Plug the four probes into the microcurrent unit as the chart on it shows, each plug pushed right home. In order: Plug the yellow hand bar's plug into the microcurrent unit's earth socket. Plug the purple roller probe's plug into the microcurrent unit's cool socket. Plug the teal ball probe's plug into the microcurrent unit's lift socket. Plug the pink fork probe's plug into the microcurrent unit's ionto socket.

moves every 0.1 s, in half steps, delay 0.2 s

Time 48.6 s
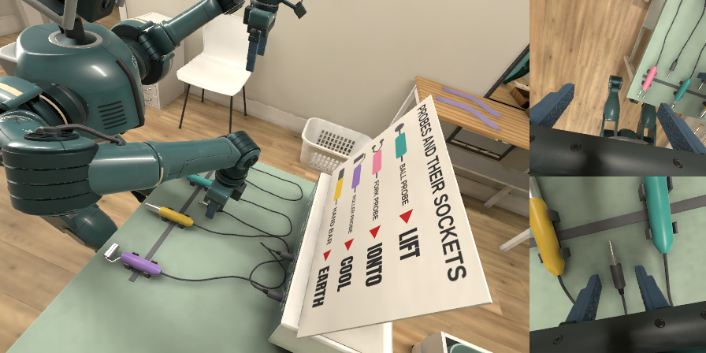C545 R496642355482598506532500595046e452568304 L509579434500600500478500403110e484557495

hold
R500500500500500500460
R500500500500500500460
R500500500500500500460
R500500500500500500466
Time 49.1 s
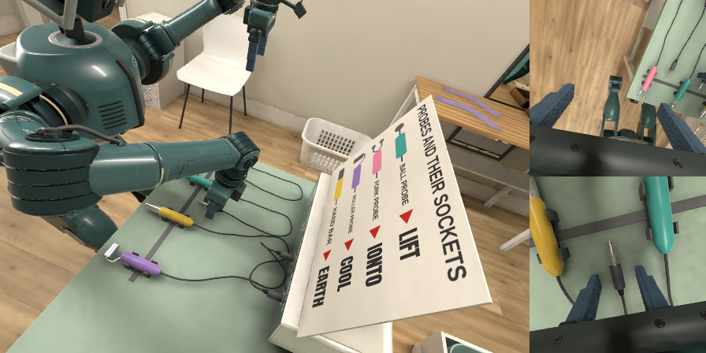C545 R496643355482598506532500595043e452568304 L509579434500600500478500403110e484557495

hold
hold
hold
hold
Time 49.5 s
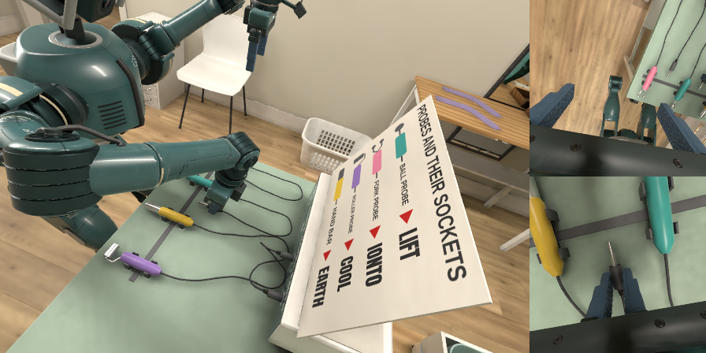C545 R496643355482598506532500595014e452568304 L509579434500600500478500403110e484557495

R500494500
R500484500
R504466501500488500500
R509448504500470500500
R516442504500448500500
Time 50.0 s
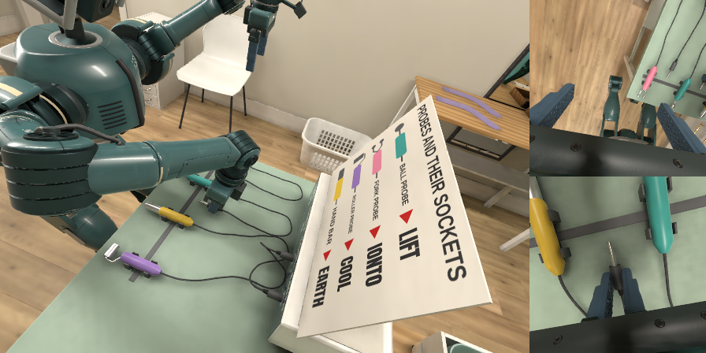C545 R496641355482598506532500595014e452567304 L509579434500600500478500403110e484557495

R521450506502428501500e517488528
R527462508502414501500
R530474512500410500500
R530484510500410500500
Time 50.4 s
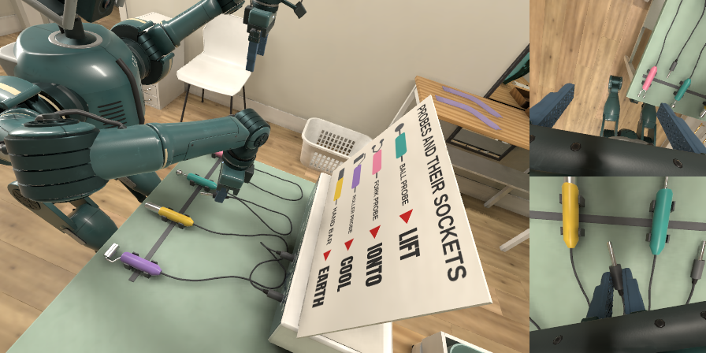C545 R499630356481598499496500600014e454564308 L509579434500600501478500403110e484557495

R532488511500410500500
R533490513500410500500e519504527
R537494515500410500500e516502526
R539496516502408501500e515506521
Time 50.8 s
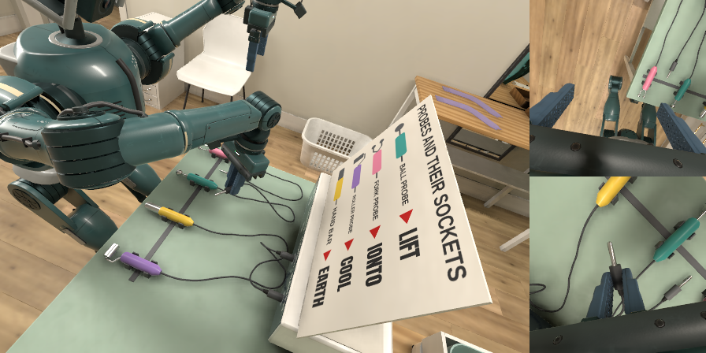C545 R506625358486598488433500575014e459566315 L509579434500600501478500403110e484557495

R539498516502408501500
R541502516500410500500
R545504518500410500500
R549506517502410501500
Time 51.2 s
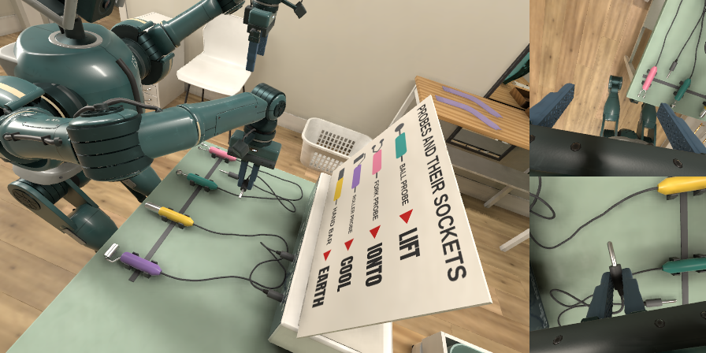C545 R514624361496598482401499516014e463567320 L509579434500600500478500403110e484557495

R552506514502410501500
R556510511501410498500
R563514510501412498500e514518514
R567518505500422500500
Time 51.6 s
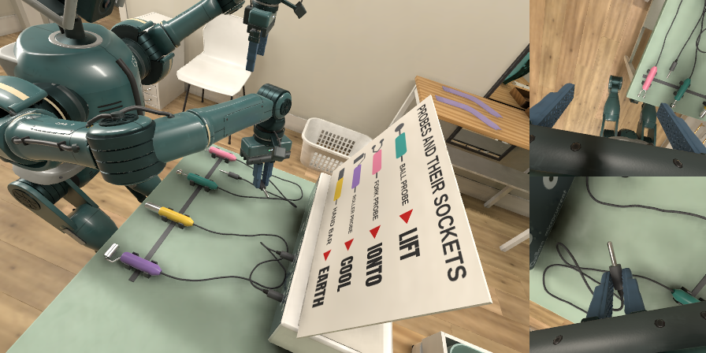C545 R525625365508598484413499450014e466571322 L509579434500600500478500403110e484557495

R565520498500434500500
R554518494501454498500
R538512491501472498500
R520506497500486500500
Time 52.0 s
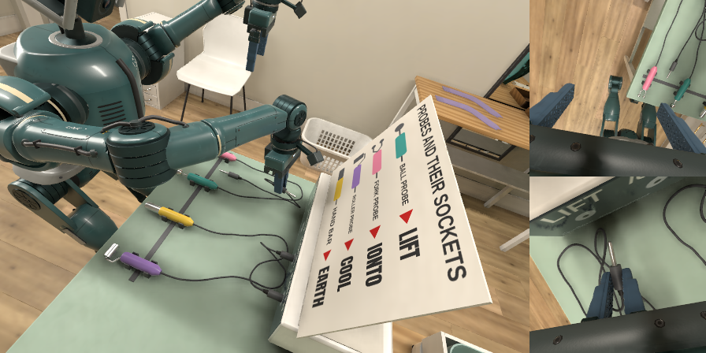C545 R539629366516598491455499411014e470577326 L509579434500600500478500403110e484557495

R507504498
hold
hold
hold
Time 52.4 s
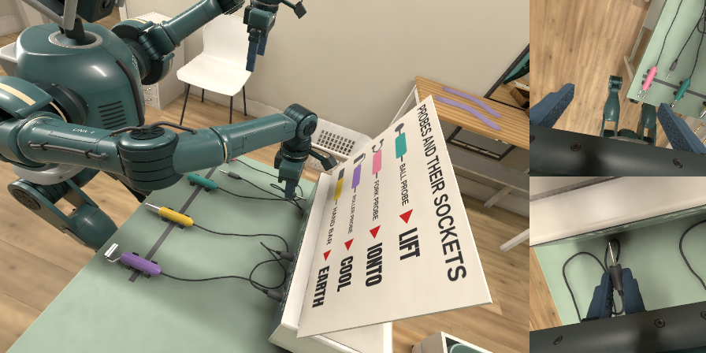C545 R544631365517598494468500405014e471580328 L509579434500600500478500403110e484557495

hold
hold
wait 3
R503500499
R507498498
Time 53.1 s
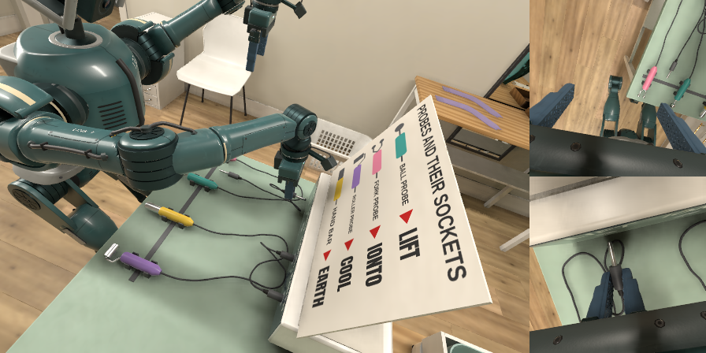C545 R544631364517598494467500405014e471580328 L509579434500600500478500403110e484557495

R509498499501500498500
R507500498
R508500497
R510500497
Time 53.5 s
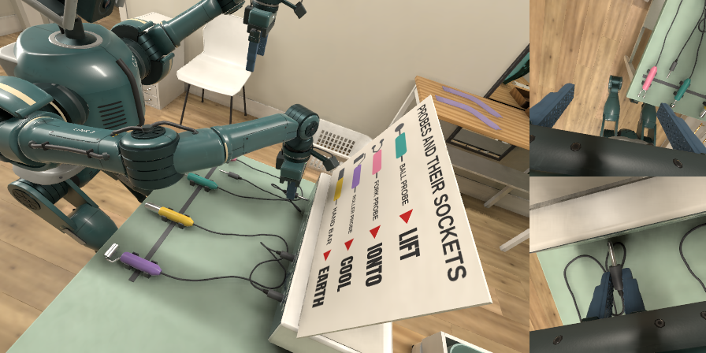C545 R545631364518598494467500405014e471580329 L509579434500600500478500403110e484557495

R510500497
R510500497
R510500496
R510500496
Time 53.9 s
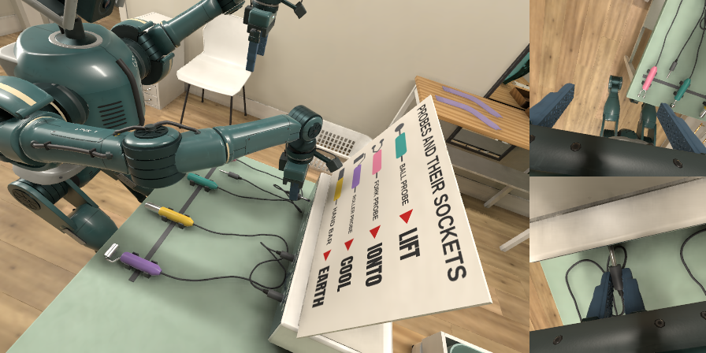C545 R547631364518598494468500405014e472580330 L509579434500600500478500403110e484557495

R510500496
R510500496
R513500494
R515500495
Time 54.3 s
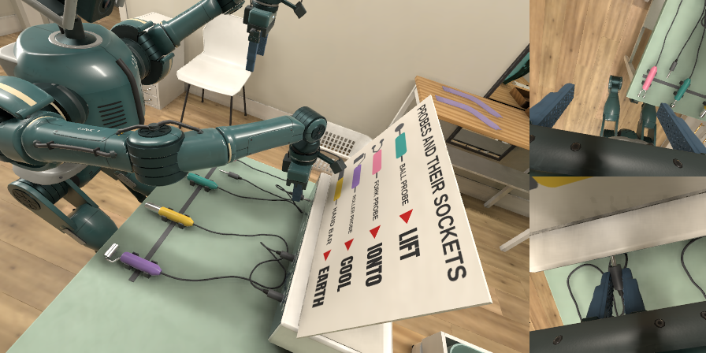C545 R549631363518598494468500405014e473581332 L509579434500600500478500403110e484557495

R513500494
R513500494
R517500494
R520500493
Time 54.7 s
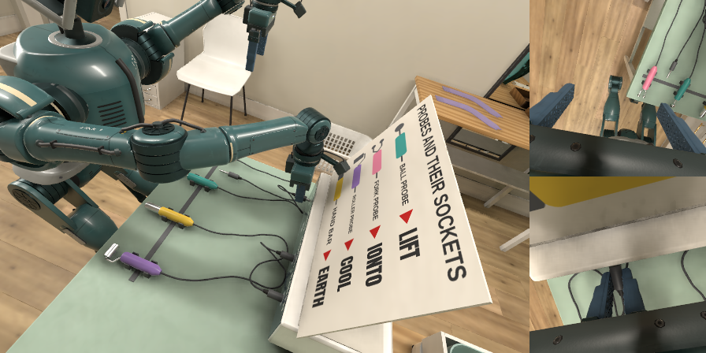C545 R551631362517598494468500405014e474582334 L509579434500600500478500403110e484557495

R520500493
R518500492
R518500492
R520500493
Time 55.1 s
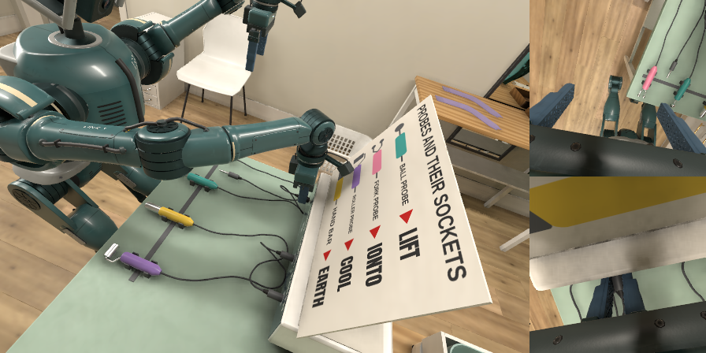C545 R553631362517598494467500405014e474583337 L509579434500600500478500403110e484557495

R517500494
R510500496
R505500498
R500500500
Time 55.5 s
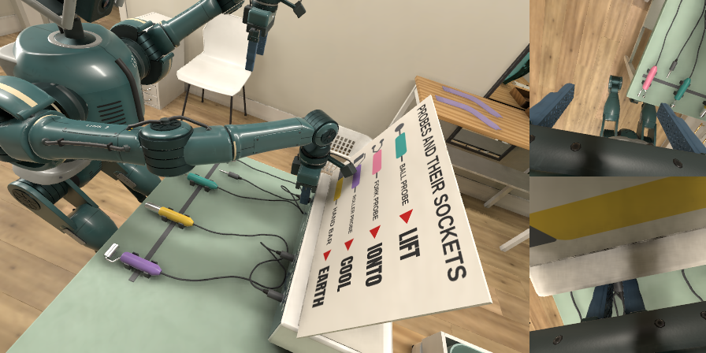C545 R554631361516599494467500405014e475584340 L509579434500600500478500403110e484557495

hold
hold
R500500500500500500532
hold
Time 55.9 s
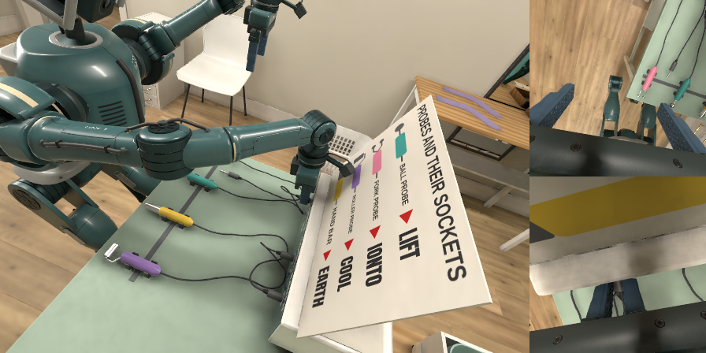C545 R554631361518598494467500405014e475583337 L509579434500600500478500403110e484557495

hold
hold
hold
hold
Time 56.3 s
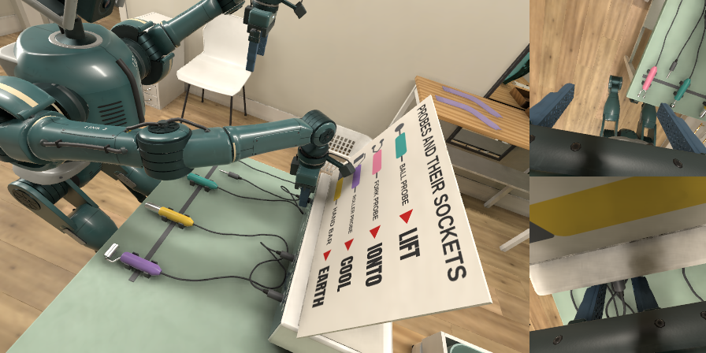C545 R554631361518598494467500405037e475583337 L509579434500600500478500403110e484557495

hold
R497490501500502500500
R495478502500506500500
R480468507500522500500
